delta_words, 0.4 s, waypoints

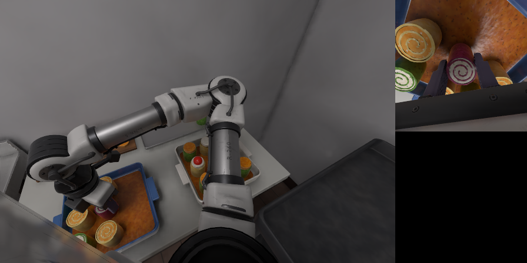R -255 453 162, 0 100 -1, 95 0 -31, 41. Base. Head 22 45. Camera 509, 0 71 71, 100 0 0

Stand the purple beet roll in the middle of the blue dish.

R right 1 down 4 near 1 tipaway 0 close 2 B500500500
